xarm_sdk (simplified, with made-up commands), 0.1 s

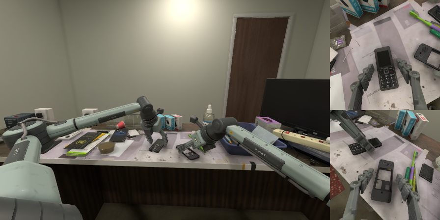R 571 400 788, 18 70 -69, 97 -26 0, 68. L 512 543 784, 44 22 -87, 47 -88 1, 68. Camera 131 69 1103, 65 72 -25, 74 -67 0
right.set_servo_cartesian([571.3, 400.2, 788.0, -179.9, -46.1, 75.1])
right.set_gripper_position(501)
left.set_servo_cartesian([512.0, 543.0, 784.2, 179.5, -29.4, 28.2])
left.set_gripper_position(497)

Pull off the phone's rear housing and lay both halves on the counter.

right.set_servo_cartesian([570.1, 395.9, 805.0, -179.9, -46.1, 75.1])
left.set_servo_cartesian([509.3, 541.4, 802.2, 179.4, -29.4, 28.3])
